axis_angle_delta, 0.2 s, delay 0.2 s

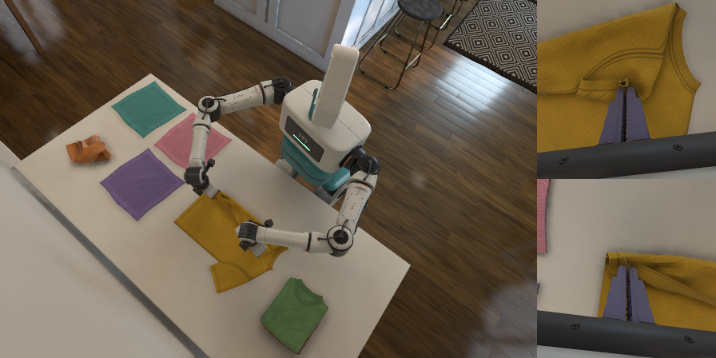R 489 -147 823, -26 -5 -96, -20 98 0, 3. L 502 155 824, -14 -1 -99, -5 100 0, 3. Base. Camera 788 414 2128, -36 -31 -88, -76 64 9

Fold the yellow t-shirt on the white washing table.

right position: -0.3 -0.1 0.7; rotation: -0.23 0.97 -0.01 2.9; gripper: 0.2
left position: -0.2 -0.1 1.4; rotation: -0.11 0.99 0.01 4.8; gripper: 0.3
